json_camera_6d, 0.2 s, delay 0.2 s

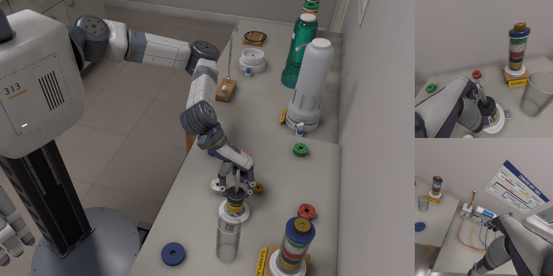R -277 105 447, -1 73 68, 81 40 -42, 96, tips 15 -12 123, 21 106 124, 4 106 125, -13 107 122, -28 104 102. L 78 143 891, -2 94 33, -100 -3 2, 26, tips 16 -17 124, 15 -71 125, 6 -45 62, -10 -42 56, -22 -41 51. Base. Camera 800, 1 -73 -68
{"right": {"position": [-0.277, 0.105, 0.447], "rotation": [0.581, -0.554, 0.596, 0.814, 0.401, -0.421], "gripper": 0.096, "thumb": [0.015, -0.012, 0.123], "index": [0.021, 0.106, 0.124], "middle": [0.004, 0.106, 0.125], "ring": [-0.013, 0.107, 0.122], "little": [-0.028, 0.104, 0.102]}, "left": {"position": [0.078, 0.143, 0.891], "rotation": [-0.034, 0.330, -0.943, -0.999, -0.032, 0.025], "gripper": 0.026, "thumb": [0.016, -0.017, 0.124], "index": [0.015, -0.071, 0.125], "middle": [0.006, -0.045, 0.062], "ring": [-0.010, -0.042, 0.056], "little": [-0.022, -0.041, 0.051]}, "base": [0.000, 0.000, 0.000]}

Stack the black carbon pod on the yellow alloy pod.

{"right": {"position": [-0.277, 0.104, 0.447], "rotation": [0.581, -0.554, 0.596, 0.814, 0.401, -0.421], "gripper": 0.096, "thumb": [0.015, -0.012, 0.123], "index": [0.021, 0.106, 0.124], "middle": [0.004, 0.106, 0.125], "ring": [-0.013, 0.107, 0.122], "little": [-0.028, 0.104, 0.102]}, "left": {"position": [0.078, 0.151, 0.898], "rotation": [-0.034, 0.330, -0.943, -0.999, -0.030, 0.025], "gripper": 0.011, "thumb": [0.015, -0.032, 0.121], "index": [0.017, -0.057, 0.122], "middle": [0.006, -0.044, 0.063], "ring": [-0.010, -0.043, 0.056], "little": [-0.021, -0.041, 0.051]}, "base": [0.000, 0.000, 0.000]}
